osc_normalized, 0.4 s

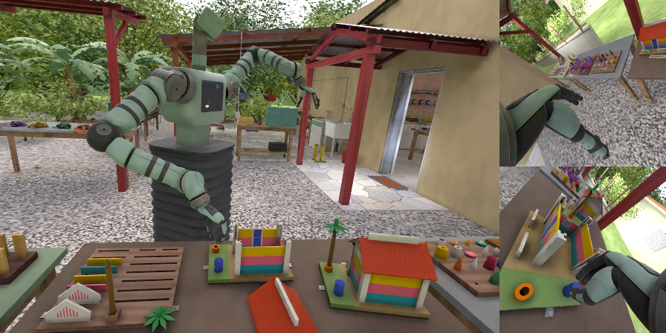R 316 -375 815, 3 -3 -100, 100 -9 3, 17, tips 13 24 104, 18 54 105, 3 54 105. L 434 354 1231, 0 0 -100, -100 0 0, 81, tips 13 10 103, 18 -89 104, 3 -90 105. Base. Camera 679 -1042 1280, -35 90 -27, 92 38 6

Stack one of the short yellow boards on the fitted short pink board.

[-0.496, -0.265, -0.043, 0.009, -0.007, -0.315, 0.57, 0.000, 0.000, 0.000, 0.000, 0.000, 0.000, 0.000, 0.000, 0.000, -0.002, -0.001, 0.001, 0.000, 0.000, 0.000, -1.00, 0.000, 0.000, 0.000, 0.000, 0.000, 0.000, 0.000, 0.000, 0.000, 0.000, 0.000, 0.000]
